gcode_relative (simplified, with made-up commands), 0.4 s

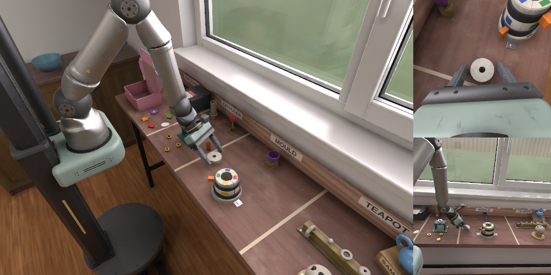R 405 -286 23, 22 -60 -77, -94 -35 0, 72. Base. Camera 19 -872 689, 40 66 -63, 83 -56 -5

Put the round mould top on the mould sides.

G91 G1 X0.0 Y0.0 Z0.0 A0.0 B0.0 C0.0 S17.2
